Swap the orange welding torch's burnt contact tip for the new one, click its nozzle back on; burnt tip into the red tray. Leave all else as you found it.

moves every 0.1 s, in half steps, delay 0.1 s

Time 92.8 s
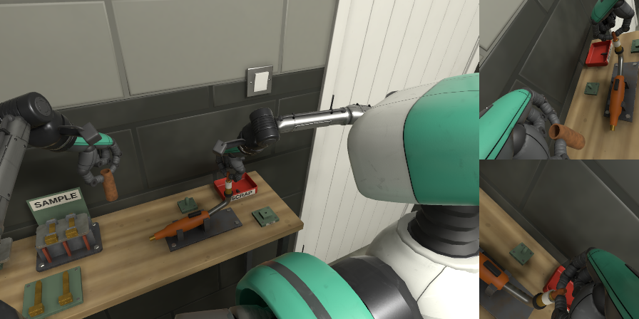C534 R493623407498600500442499582000t514537606i519556608m506546560r490543554l478543550e593576409 L430599378500600500469500405008t515469608i518436610m506455563r490457556l478458551e442575279

R502498496500544498500t506517489i503484490r500500501l500500501
R500498496500528498500t502506497i501494497m500501500r500499500
R500496496500512498500t500499500i499500500m500500499l500500499 Lt505473482
Rt500498500i499501500r500500499l500500499
Ri500502500
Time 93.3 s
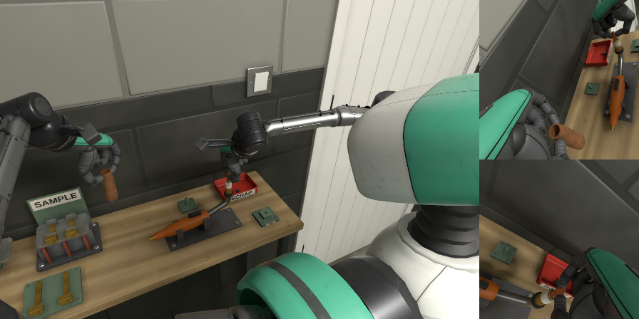C534 R494623407499600500468500595000t515537606i518556608m506546561r490543555l477543550e586575406 L430599378500600500469500405008t515469608i518436610m506455563r490457556l478458551e442575279

R500496498502500498500t500497500i500502500
R500492498t501495500i500506499m500499503r500499502l501500501
R500478498t502492500i499510498m500497507r500498506l501498505
R502458500i499507499m500499506r500498509l502496506e502478496
R517438506500496500500m500498508l501498504e518470500
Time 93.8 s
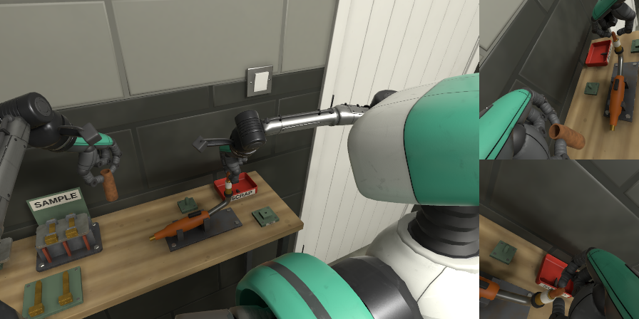C534 R493621407500600500468500595009t516530606i518564608m506544564r490542557l478542551e585574406 L430599378500600500469500405008t516469608i518436610m506455563r490457556l478458551e442575279

R536428514498492500500t501499500m500500506l501498503e543468507 L504498502
R567444522498486500500m500500506r500500502l500500502 L519496508
R592470531500480500500i500499500r500500502 L538496518
R607486537500476500500r500500502l500500502 L562496529
R609490539500474500500e630516512 L583494540
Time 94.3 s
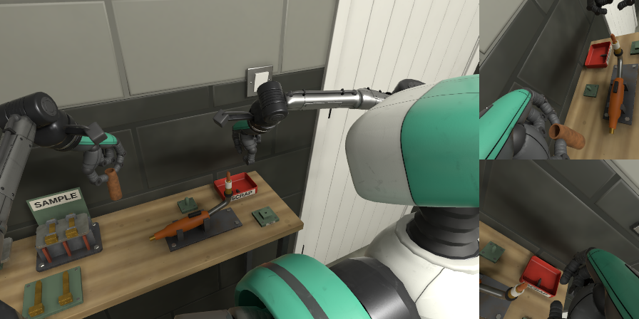C534 R505608411500600500460500592013t517527606i517567607m506543573r490541564l478539557e599570409 L433599379500600500469500405008t516469608i518436610m506455563r490457556l478458551e442575280

R609490537498476498500l501500502e631514500 L596494545
R609492535498476498500 L598496547502500498500t506473482
R607490535500476498500 L598496547
R605490538500476500500l500500501 L598494547
R601490536500476500500 L601494548e508478549
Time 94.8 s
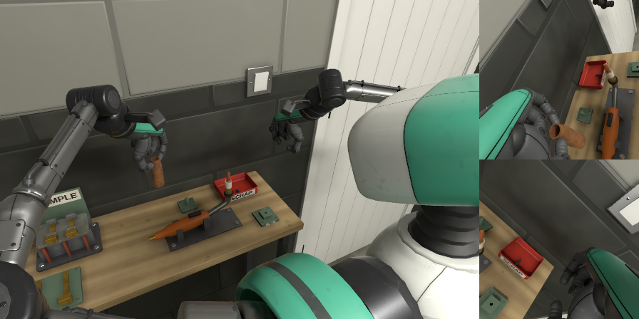C534 R532605421500600500441500581013t517527606i517566607m506543574r490541566l479539559e631575408 L455598390501600500469501405008t517469608i518437610m506455563r490457556l478458551e443570286

R595492533498478500500 L601496548
R573494523498484498500 L600496546502500498500
R550494516500488498500 L598494547
R523496507 L592496543
R508498503500498500500 L581500541
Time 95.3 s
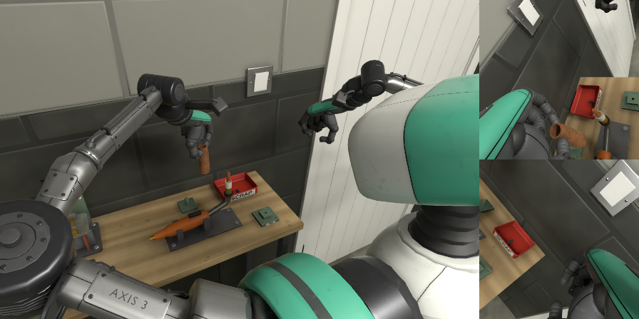C534 R553604428500600500429500570013t517527606i517566607m506543574r490541566l479539560e651580400 L481597402501600501469501405008t519469608i518437609m506455563r490457556l478458551e446563300

L556512528
L530522515e505504522
L510518503
hold
hold
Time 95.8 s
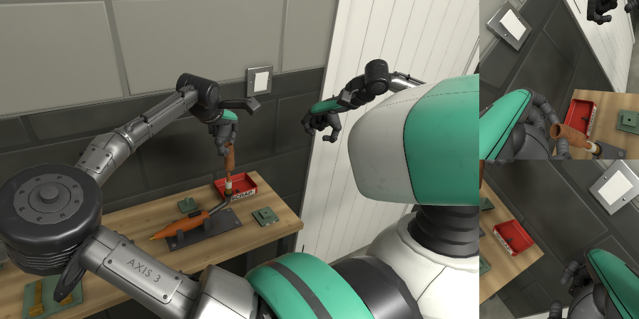C534 R554603428500600500428500570013t517527606i517566607m506543574r490541566l479539560e652581399 L493600408501600501469501405008t519469608i518437609m506455563r490457556l478458551e450560308

hold
hold
hold
L498516498500500502500
L498532498498500504500
L498540498
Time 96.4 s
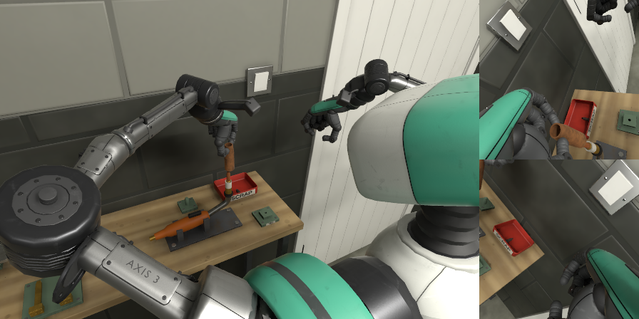C534 R554603428500600500428500570013t517527606i517566607m506543574r490541566l479539560e652581399 L493601408501600501469502405008t519469608i518437609m506455563r490457556l478458551e449560308

L500532500
L500520500500500502500
hold
hold
hold
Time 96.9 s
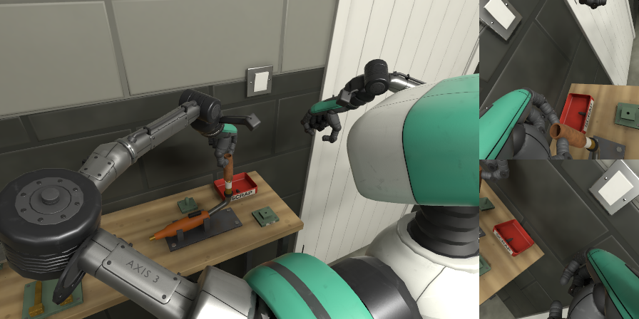C534 R553603428500600500428500570013t517527606i517566607m506543574r490541566l479539560e652581399 L493608408499600500469500405008t519469608i518437609m506455563r490457556l478458551e449562309

L502500500
L502506500
L500510500
L500510500
L500510500
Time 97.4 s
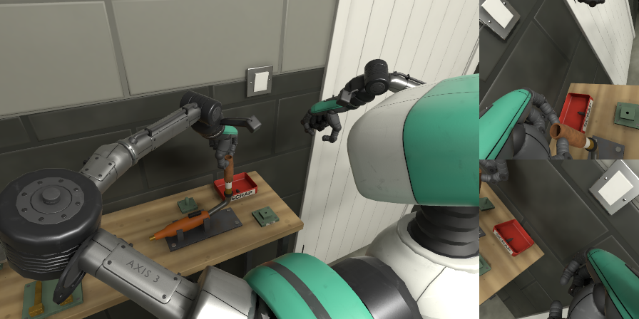C534 R554603428500600500428500570013t517527606i517566607m506543574r490541566l479539560e652581399 L493609408499600500469500405008t519469608i518437609m506455563r490457556l478458551e449562309

L500510500
L500512498
L500510498
L500510500
L500510500
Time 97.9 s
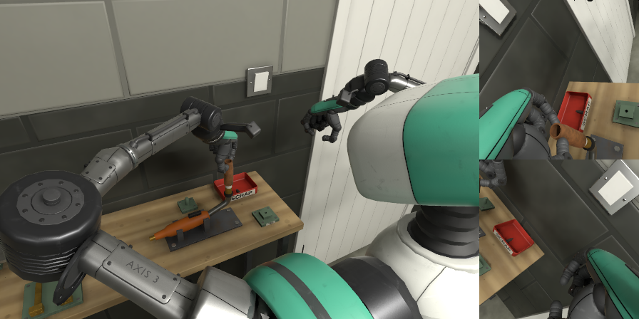C534 R554603428500600500428500570013t517527606i517566607m506543574r490541566l479539560e652581399 L493612408499600500469500405008t519469608i518437609m506455563r490457556l478458551e449563309

L500512500t501473482
L502510498
L502510500
L500510500
L500510500
